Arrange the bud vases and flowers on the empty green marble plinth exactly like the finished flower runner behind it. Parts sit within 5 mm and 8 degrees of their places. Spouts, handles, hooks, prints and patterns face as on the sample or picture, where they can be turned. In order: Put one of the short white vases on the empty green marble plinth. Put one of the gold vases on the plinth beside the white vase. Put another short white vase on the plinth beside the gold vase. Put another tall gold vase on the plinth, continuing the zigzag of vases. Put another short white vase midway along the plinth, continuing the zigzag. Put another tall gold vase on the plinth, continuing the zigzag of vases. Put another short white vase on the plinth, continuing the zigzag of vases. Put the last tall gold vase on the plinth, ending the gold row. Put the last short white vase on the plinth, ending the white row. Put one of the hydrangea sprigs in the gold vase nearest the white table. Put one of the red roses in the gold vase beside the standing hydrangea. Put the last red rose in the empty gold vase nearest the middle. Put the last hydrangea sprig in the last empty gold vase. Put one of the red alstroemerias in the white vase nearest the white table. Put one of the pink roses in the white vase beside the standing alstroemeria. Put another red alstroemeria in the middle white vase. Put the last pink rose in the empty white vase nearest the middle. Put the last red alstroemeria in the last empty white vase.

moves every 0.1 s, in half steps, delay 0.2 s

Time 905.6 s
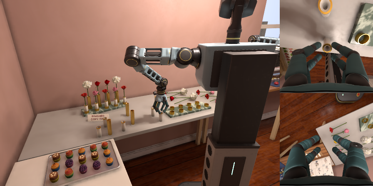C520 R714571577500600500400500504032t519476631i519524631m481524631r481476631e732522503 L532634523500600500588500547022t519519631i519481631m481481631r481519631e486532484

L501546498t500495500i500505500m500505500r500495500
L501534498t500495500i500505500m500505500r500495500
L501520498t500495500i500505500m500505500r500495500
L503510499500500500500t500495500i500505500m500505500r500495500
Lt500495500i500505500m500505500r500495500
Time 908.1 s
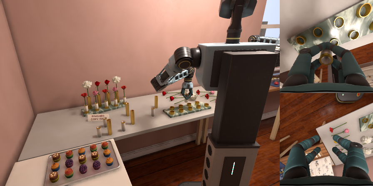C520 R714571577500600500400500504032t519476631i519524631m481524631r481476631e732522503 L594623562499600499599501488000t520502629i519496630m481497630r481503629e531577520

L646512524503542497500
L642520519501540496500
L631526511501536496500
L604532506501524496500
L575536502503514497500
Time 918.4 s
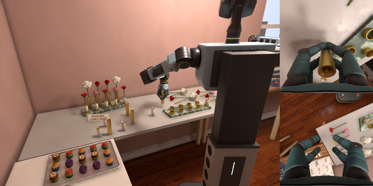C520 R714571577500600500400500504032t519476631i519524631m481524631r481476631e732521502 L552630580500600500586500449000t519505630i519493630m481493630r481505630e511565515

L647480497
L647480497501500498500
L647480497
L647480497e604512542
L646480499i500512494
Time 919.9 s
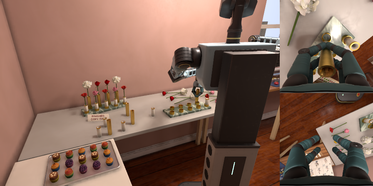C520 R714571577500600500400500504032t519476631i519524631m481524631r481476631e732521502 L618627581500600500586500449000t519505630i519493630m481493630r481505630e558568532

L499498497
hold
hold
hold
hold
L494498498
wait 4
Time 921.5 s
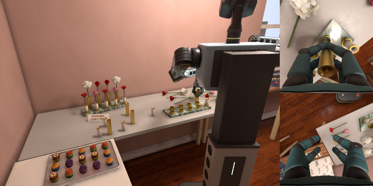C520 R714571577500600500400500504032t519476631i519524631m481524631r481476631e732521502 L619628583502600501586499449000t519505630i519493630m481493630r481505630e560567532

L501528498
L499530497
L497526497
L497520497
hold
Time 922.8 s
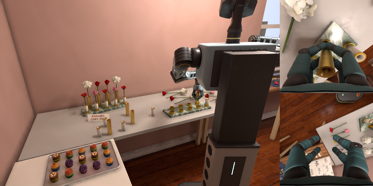C520 R714571577500600500400500504032t519476631i519524631m481524631r481476631e732521502 L619635584503600502586498449000t519505630i519493630m481493630r481505630e562568531

L498476499t499517501i500482501m500484501r500519501
L498458499t500509501i500489501m500491501r500510501
L498430499i500496500r500504500e489488509
L497410497m500499500e487484513
L495406496
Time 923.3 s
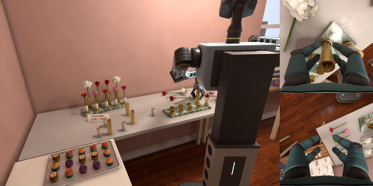C520 R714571577500600500400500504032t519476631i519524631m481524631r481476631e732521502 L619631584503600502586498449033t518525631i519475631m481476631r481525631e560567532

L491416495
L474440489500502500500
L454462480501502498500
L422484469503502499500
L398500459503504499500
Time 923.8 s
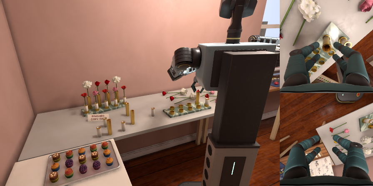C520 R714571577500600500400500504032t519476631i519524631m481524631r481476631e732521502 L618616583503600502586498449034t519525632i519475631m481475631r481525631e554565534

L380512450503506499500
L373518446501506498500e378524448
L369520445500506500500e381516440
L369522445499508502500e385506435
L367522444499508502500e386494432
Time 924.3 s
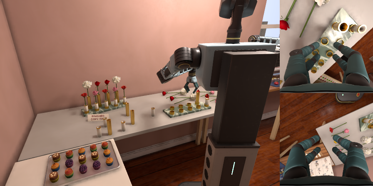C520 R714571577500600500400500504032t519476631i519524631m481524631r481476631e732521502 L597616575505600505584498446034t519525632i519475631m481475631r481525631e531570526

L367522444497510501500e390484427
L367518444497510503500
L365516443497510503500
L367514444496510505500
L367514444496510505500
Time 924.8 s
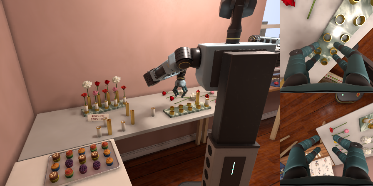C520 R714571577500600500400500504032t519476631i519524631m481524631r481476631e732521502 L571620565505600504581499441034t519525632i519475631m481475631r481525631e508566511

L368512447496512507500
L368510447496512507500
L369510445494512504500
L369512445494508504500
L375516447497506503500
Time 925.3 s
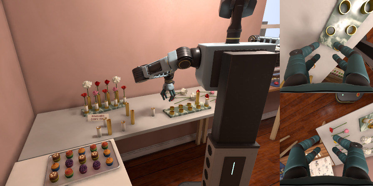C520 R714571577500600500400500504032t519476631i519524631m481524631r481476631e732521502 L545623554501600502576500435034t519525632i519475631m481475631r481525631e492553495

L383520452
L410526461
L436528472
L463522483
L480514491
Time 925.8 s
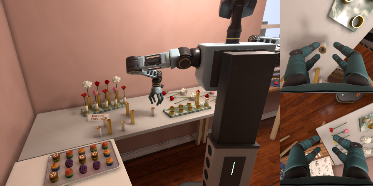C520 R714570577500600500400500504032t519476631i519524631m481524631r481476631e732521503 L522627545500600500574500433034t519525632i519475631m481475631r481525631e486538485

hold
hold
hold
hold
hold
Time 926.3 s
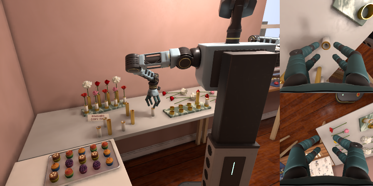C520 R714571577500600500400500504032t519476631i519524631m481524631r481476631e732521503 L519629543500600500574500433034t519525632i519475631m481475631r481525631e486537484

hold
L503498499
L503500499
L503500499
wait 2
L502510501t500494500i500505500m500505500r500495500
L502522501
L503538503t500494499m500505500
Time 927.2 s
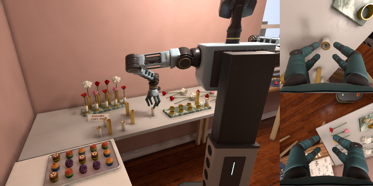C520 R714571577500600500400500504032t519476631i519524631m481524631r481476631e732521503 L519629544500600500574500433033t519525632i519475631m481475631r481525631e486538485

L501548503t500494499i500505500m500505500r500495500
L501554503t500494500i500505500m500505500r500495500
L500554500m500505500
L501546498t500496500i500505500m500505500r500495500
L501534496t500495500i500505500m500505500r500495500
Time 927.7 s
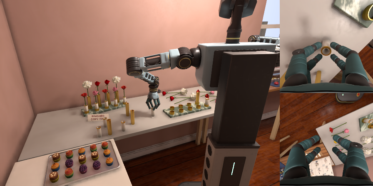C520 R714571577500600500400500504032t519476631i519524631m481524631r481476631e732521503 L519639545500600500574500433015t519514631i519483631m481483631r481517631e488545487

Lt500495500m500505500
L501508498t500495500i500505500m500505500r500495500
Lt500495500i500505500m500505500r500495500
L501498498t500495500m500505500r500495500
L501480498t500499500i500505500m500501500r500495500
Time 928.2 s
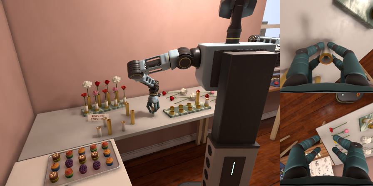C520 R714570577500600500400500504032t519476631i519524631m481524631r481476631e732521503 L519643544500600500574500433003t519508631i519489631m481489631r481511631e489547487

L503460499t500498499i500503499m500504499r500497499
L511446504t500495497i500508496m500509496r500492496
L529440508t500491496i500512494m500514494r500488494
L558444516t500491496i500513494m500514493r500487494
L589450524
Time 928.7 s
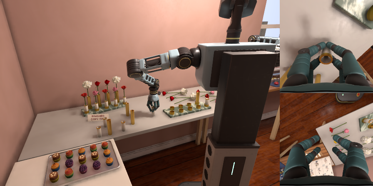C520 R714570577500600500400500504032t519476631i519524631m481524631r481476631e732521503 L521637545500600500574500433000t519505631i519492630m481494631r481507630e488544487

L615458529
L629466531m500508496
L635474531500502500500
L638478530
L639482526
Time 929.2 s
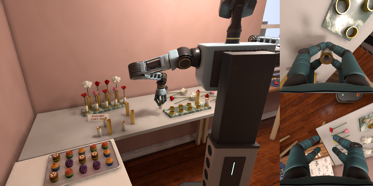C520 R714571577500600500400500504032t519476631i519524631m481524631r481476631e732521503 L542629551500600500574500433000t520504630i519493630m481498629r481504629e493555495

L642484525
L640488522501502498500
L643490521
L642492519
L642494519
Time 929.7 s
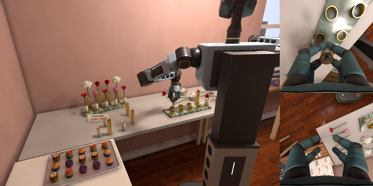C520 R714571577500600500400500504032t519476631i519524631m481524631r481476631e732521502 L567626556500600499573500432000t520504630i519493630m481498629r481504629e510569510

L640496516503502499500
L641500514
L635506514
L625514511
L599520508
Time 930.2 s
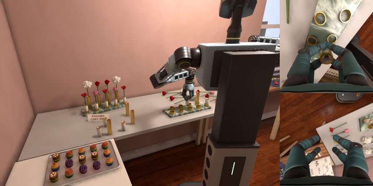C520 R714571577500600500400500504032t519476631i519524631m481524631r481476631e732521502 L599626560500600500573500431000t520504630i519493630m481497629r481504629e532575522

L568524504501502498500
L537520502
L517514499
hold
hold
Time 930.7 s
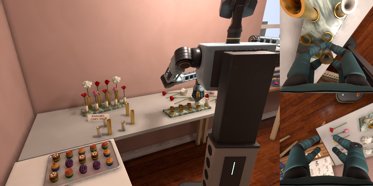C520 R714571577500600500400500504032t519476631i519524631m481524631r481476631e732521502 L613630562500600500572500431000t520504630i519493630m481497629r481504629e545576525

hold
hold
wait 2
L494498498
Le503504497
hold
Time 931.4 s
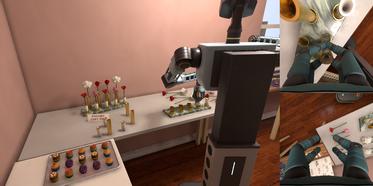C520 R714571577500600500400500504032t519476631i519524631m481524631r481476631e732521502 L613630562500600500572500430000t520504630i519493630m481497629r481504629e545576525

hold
hold
hold
L504500506503500499500
L511502512
L514506515503500497500
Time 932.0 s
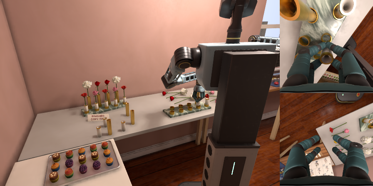C520 R714571577500600500400500504032t519476631i519524631m481524631r481476631e732521502 L613630562500600500572500430000t520504630i519493630m481497629r481504629e545576525

L511512512
L506518506
L503524503503500499500
L500528500
L499532497
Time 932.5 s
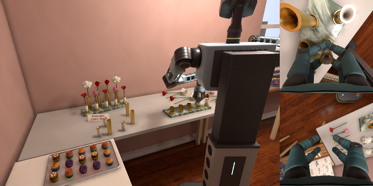C520 R714571577500600500400500504032t519476631i519524631m481524631r481476631e732521502 L615633564502600501572500430000t520504630i519493630m481497629r481504629e548576525

L497528497
L497522497
hold
hold
hold
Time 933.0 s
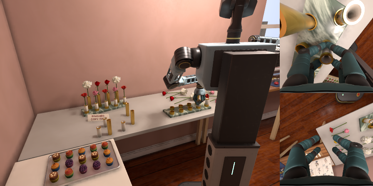C520 R714571577500600500400500504032t519476631i519524631m481524631r481476631e732521502 L615639564502600502572500430000t520504630i519493630m481497629r481504629e548577524

Lm500507496r500492496
L496498499t499500498i500505497m500500498r500499498
L496496499t499513501i500491500m500487502r500512501
L496492499t499520501i500482501m500477503r500522502
L499476497t499520501i500480501m500476502r500523502
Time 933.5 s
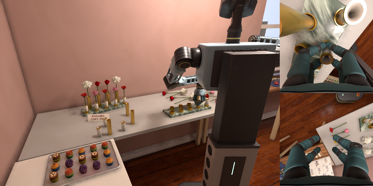C520 R714571577500600500400500504032t519476631i519524631m481524631r481476631e732521502 L615639564502600502572500431004t519510630i519490630m481492629r481508629e548577524

L499458497t499515500m500484501r500517501
L499438497t500506500i500494500m500493500r500507500
L494428498t500501500
L477438494r500499500e479492506
L453458490
